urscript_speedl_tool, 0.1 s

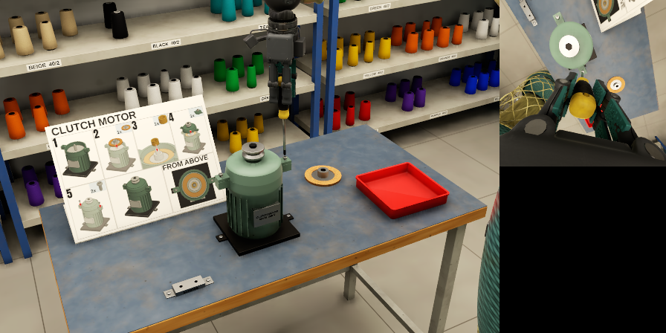R 60 519 1189, 0 100 0, 28 0 96, 31. Base. Camera 882, -2 52 86, 100 3 0

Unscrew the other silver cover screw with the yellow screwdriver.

speedl(in_tool([-0.002, 0.015, 0.000, 0.03, -0.04, 1.99]), a=5)
rq_move(255)
set_base([0.000, 0.000, 0.00])
